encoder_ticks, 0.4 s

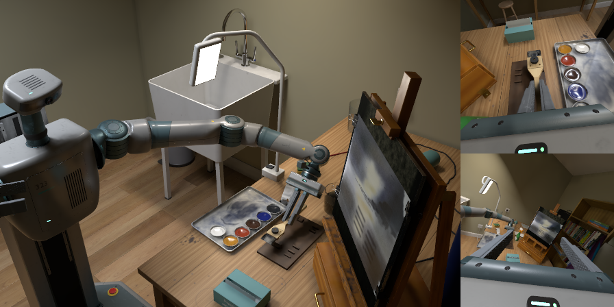R joints 70 55 -1 121 -66 71 -10, 459 -234 597, 42 91 -7, 87 -37 33, 128. L joints 73 64 -78 47 -50 96 -108, 589 563 67, 0 -70 -71, -100 -1 0, 13. Torso joints 602. Base. Camera 1231 -493 1147, -55 63 -54, 76 65 -1
2842,2668,2038,3420,1293,2851,1929,128,2876,2780,1159,2586,1476,3144,822,13,602,0,0,2048

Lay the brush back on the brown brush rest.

2842,2668,2038,3420,1293,2851,1929,128,2871,2778,1159,2585,1478,3139,820,0,602,0,0,2048
